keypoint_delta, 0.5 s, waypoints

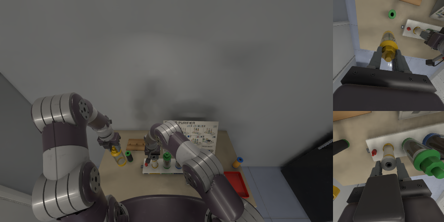R -86 847 410, 1 100 0, 100 -1 0, 42. L -289 662 369, 1 100 -1, 100 -1 0, 37. Base. Camera 1012, 0 70 71, 100 0 0

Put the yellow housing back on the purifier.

R501505500483500500517500500 L500500500490500500510499500 B500500500
